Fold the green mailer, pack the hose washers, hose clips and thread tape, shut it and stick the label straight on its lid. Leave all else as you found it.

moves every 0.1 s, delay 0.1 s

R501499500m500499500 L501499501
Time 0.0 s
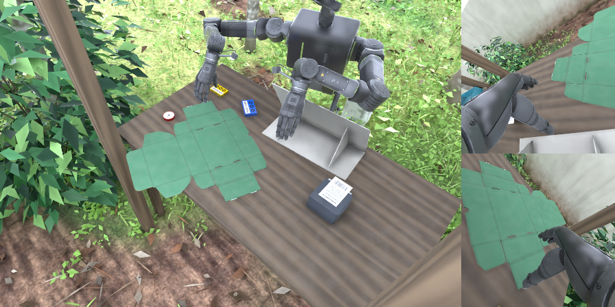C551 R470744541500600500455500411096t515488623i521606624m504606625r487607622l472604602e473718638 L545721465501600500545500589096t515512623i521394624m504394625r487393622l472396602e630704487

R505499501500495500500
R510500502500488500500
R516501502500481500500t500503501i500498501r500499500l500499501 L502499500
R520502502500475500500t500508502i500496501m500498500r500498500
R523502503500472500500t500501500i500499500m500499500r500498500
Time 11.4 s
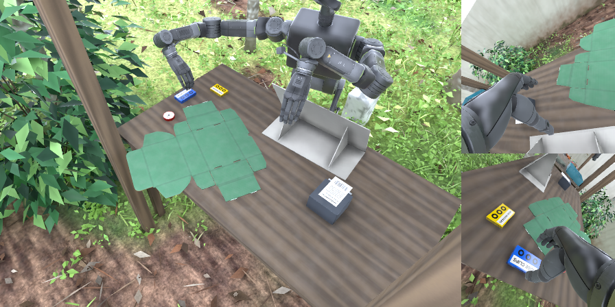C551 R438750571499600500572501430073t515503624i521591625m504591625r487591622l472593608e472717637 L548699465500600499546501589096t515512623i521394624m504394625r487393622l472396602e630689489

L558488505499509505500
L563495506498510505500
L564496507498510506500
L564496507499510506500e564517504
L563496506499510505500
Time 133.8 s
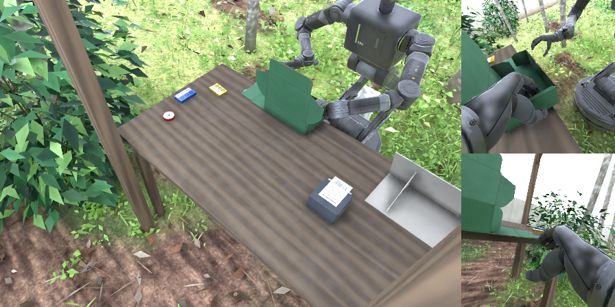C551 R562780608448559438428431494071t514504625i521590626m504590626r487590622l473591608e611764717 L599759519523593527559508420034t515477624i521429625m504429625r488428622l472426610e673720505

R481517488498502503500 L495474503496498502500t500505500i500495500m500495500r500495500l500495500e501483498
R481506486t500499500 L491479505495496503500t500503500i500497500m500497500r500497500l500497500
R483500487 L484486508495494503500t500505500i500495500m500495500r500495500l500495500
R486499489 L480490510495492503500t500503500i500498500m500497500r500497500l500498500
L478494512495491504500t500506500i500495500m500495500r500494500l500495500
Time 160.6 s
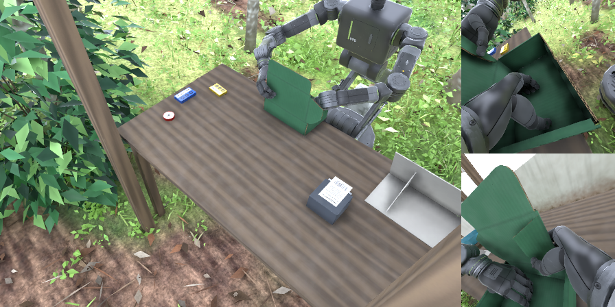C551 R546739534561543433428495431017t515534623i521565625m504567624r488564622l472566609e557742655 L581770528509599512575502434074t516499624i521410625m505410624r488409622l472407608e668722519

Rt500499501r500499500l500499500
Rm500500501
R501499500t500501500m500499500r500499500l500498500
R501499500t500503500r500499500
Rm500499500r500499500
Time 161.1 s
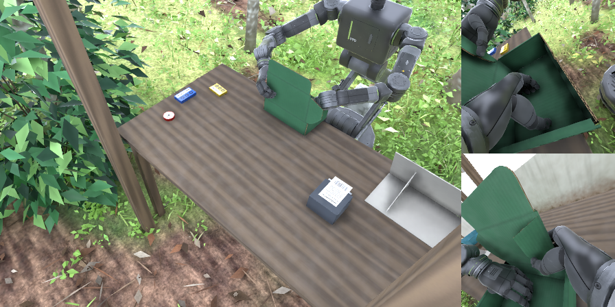C551 R546738534561543433428495431017t515534623i521565625m504567625r488563622l472564609e557742655 L581770528509599512575502434074t516499624i521410625m505410624r488409622l472407608e668722519

Ri500498500r500499500
Rm500498500r500499500l500499500
Rt500503499i500497500r500498500
Rl500498500
Rt501504499i500497499m500499500r500498500
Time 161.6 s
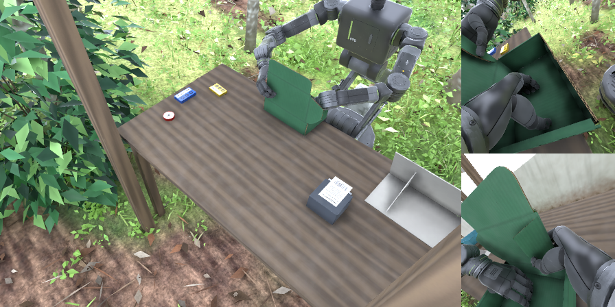C551 R546738535561543433428495431014t515535624i521564625m504565625r488561622l472563609e557742655 L581770528509599512575502434074t516499624i521410625m505410624r488409622l472407608e668722519

Rt501505499i500497499m500499500
Rt501506498i500496499
Rt501506498m500499499r500498499
Rt500506498i500496499m500498499
hold
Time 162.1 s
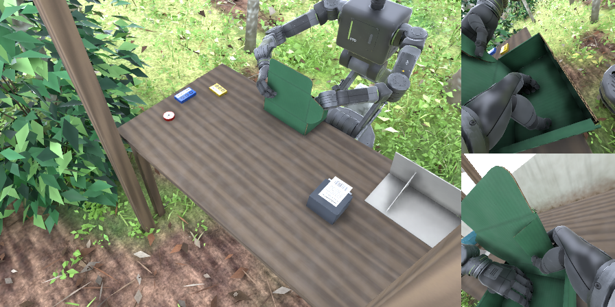C551 R546739534561543433428495431009t516538623i521562625m504563624r488560621l472562609e557742655 L581770528509599512575502434074t516499624i521410625m505410624r488409622l472407608e668722519

Rt500504499
Rt501508498i500495499m500499500
R500499501t502513495i500492498m500497500r500498499
Rt501510496i500493498m500498500
R500499502t501508497l501498500
Rt500504499i499496499r500499500l500499500
R499499503t500501500i500499500m500500499r501500500l500501500
R499499503t500499500i500501500m500501500r500501500
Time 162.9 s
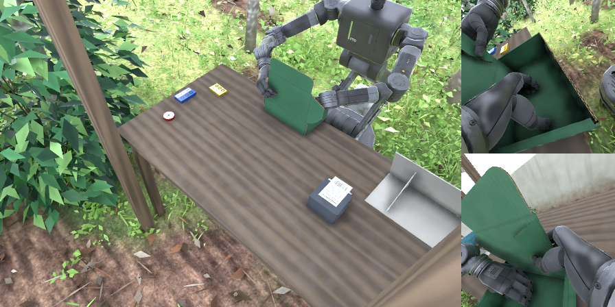C551 R546738535561543433428495431007t516539623i521561625m504561624r487560621l472560609e557742656 L581770527509599512575502434074t516499624i521410625m505410624r488409622l472407608e668722519

R499499504i500502500m500502500r500502500l500503500
R500500504t500501499i500500499m500501500r499500500l500501500
R499500505t500501500i500500499r500500499l500501500
R498500506t500497500i500503500m500504500r500504499l500504500
R498500506t500486500i500511500m500510500r500511499l500510500
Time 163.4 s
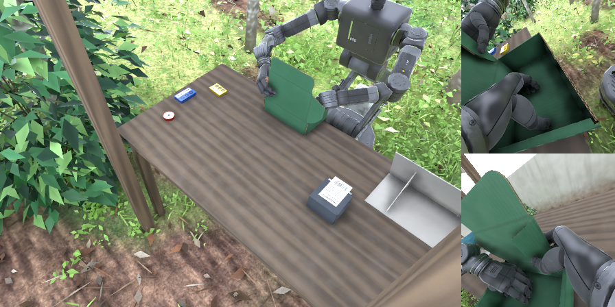C551 R545738537561543433428495431012t515537623i521564625m504563624r487562622l472563609e557742658 L581770527509599512575502434074t516499624i521410625m505410624r488409622l472407608e668722519

R499500506t500490500i500506500m500507500r500507500l500507500
R498499507t500485500i500508500m500508500r500508501l500509500
R497499508t500489500i500503500m500503500r500503501l500505500
R495499509t500485500i500508501m500508501r500507500l501509500e498498509
R493499510i500505501m500505501l501505500e498498509
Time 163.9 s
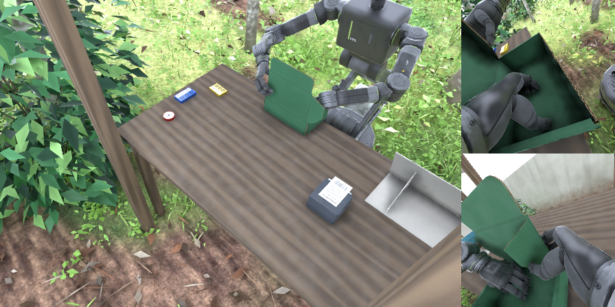C551 R544738541561543433428495431041t515519624i521575625m504574625r487574622l472575610e556742661 L581770528509599512575502434074t516499624i521410625m505410624r488409622l472407608e668722519

R490499511t500490500i500507500m500507500r500508500l500507500e498498509
R488500512t500499501 L504506500
R485500514m500504500r500505500l500505499 L504492500t499498500m499499501
R482499515t500502500i500502500r500503500l500504499 L503473500t499500500i500498500m499498501r500498500l500499499
R483497514 L502451501t500502500i500497500l500498499
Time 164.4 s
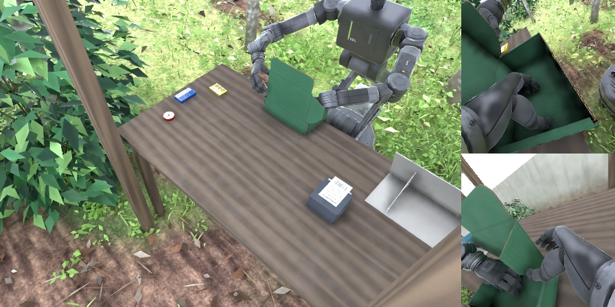C551 R538739547561543433428495431059t515509624i521583625m504583625r487583622l472584609e556742666 L582770527510599512575501434073t515497624i521410625m504409625r488409622l472407608e669722519

R490497516501498502500t500499500i500502500m500502500r500502500l500501500 L505445500502498500500e501473497
R503496520504494506500l500501500 L510451496504494499500m500499500
R514494524508490511500t500498500i500502500m500502500r501502500 L517465489508488498500t500499500i500501500m500501500r500501500l500498500
R522492529511487516500l500501500 L524477484512482498500
R526492531512485518500t500498500i500502500m500502500r500503500l501502500 L530486479514478497500t500497500m500501500r500503500l500501500
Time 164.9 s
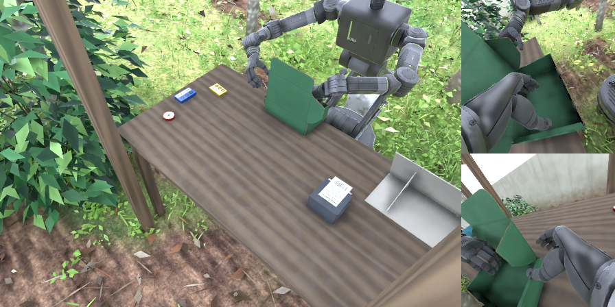C551 R535737557562551441434493425062t515508624i521585625m504586625r487586622l472588609e554739671 L585747526509598519580504441077t515499624i521407625m504408625r488407622l473407608e673712516

R529492530511483519500r500502500 L534489478515475497500t500493500i500503500m500502500e547504485
R531495522510483520500t500497500i500503500m500503500r500503500l500502500 L533491478516475497500t500497500i500502500r500501500l500502501e547504488
R533498511509483520500l500501500 L530492476516475498500t500496500r500502500e545506492
R536501502509482520500t500497500i499503500m500503500r500502500l500502499 L523494473517475499500t500492500i500504500m500503500r500503500l500502501e538507495
R538503497508481520500 L514495469517475502500t500499500i500501500m501500500
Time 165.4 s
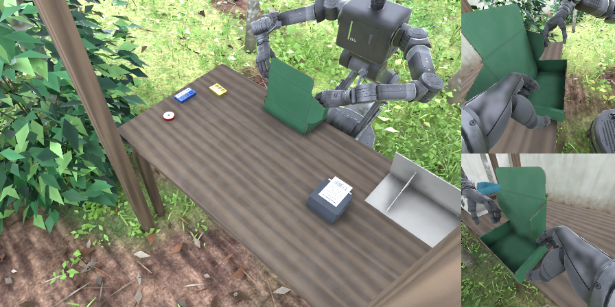C551 R549736570552580469460491409069t515505624i522589625m504589625r488590622l472591609e552731677 L600741515499589546598510482069t515494624i521410625m504410625r488410622l473409608e696714509

R538505492506482520500t500497500i500503500m500503500r500503500l500503499 L507497467517476503500t500496500i500503500m500502500r500503500l500503501
R536505486505484518500i500502500m500502500e498490473 L504497466516476504500t500503500i500502500m500503500
R532506478505485516500t500497500i500503500m500503500r500503500l499505498 L502498467516476505500t500501500i500503500m500504500r500502500l500502500
R527507466503487514500 L502497466516475505500t500497500m500501500
R522512456502489512500t500497500i500503500m500503500r500503500l500503499 L501498466516476505500t500499500m500501500r500501500l500499500
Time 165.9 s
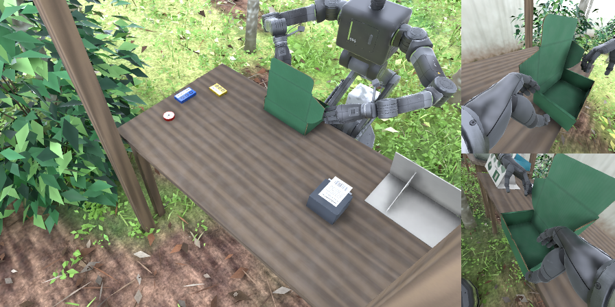C551 R567739565528596492492494400076t515501624i521592625m504592625r488593622l472593608e551726664 L603738499470571564595514529062t515491624i521414625m504414625r488414622l473413610e709718508

R516518454501492509500 L500498467516477505500t500497500i500502500m500501500r500502500l500501500
R511527460500494506500t500498500m500502500r500502500l500504498 L495499468514478505500t500493500i500504500m500503500
R505537471500497503500 L485499469511483504500t499500500i500501500m500501500e488501500
R501545483 L474500472507489502500i500501500m500502500
R499545493 L464501477504495501500t500504500m500501500
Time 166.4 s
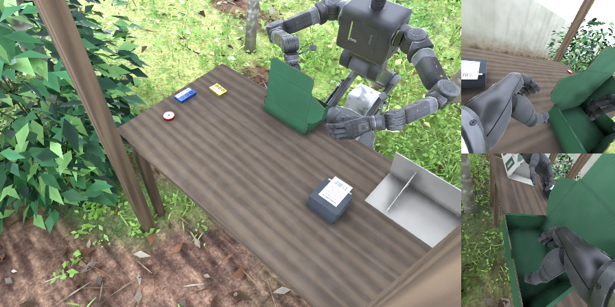C551 R574751544515599499507497400083t515498624i521595625m504596625r488596622l473594607e556728643 L599737481440550563575508565053t515485624i521418625m504416625r488416622l473414610e712721509

R499539499499500500500l499503499 L461502488502498500500
R500528501 L463502503502500501500
R500516502 L470500514502500501500
L477500520502500501500
L484499518502499501500
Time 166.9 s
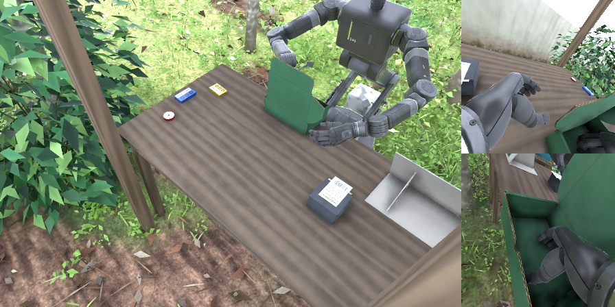C551 R573769542514599498507497400083t515498624i521595625m504596625r488596622l472597606e558737643 L581738477437545563572505569057t515489624i521418625m504417625r488416622l473414609e692722510

R501499501 L492500511
hold
hold
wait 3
R500499502 L501498502
hold
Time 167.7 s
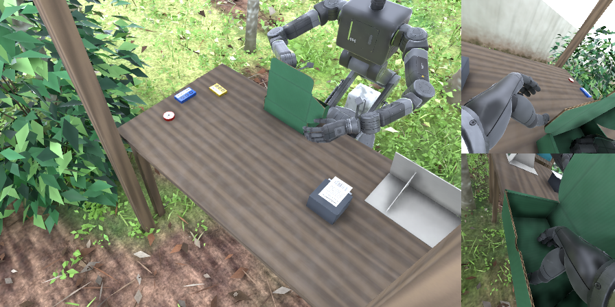C551 R573769542514599498507497400083t515498624i521595625m504596625r488596622l472597606e558737644 L577738481436544563572504569057t515489624i521418625m504417625r488416622l473414609e690723511

R500499502
hold
L500498501
hold
R500501501 L500498502
R500504501
R500507501
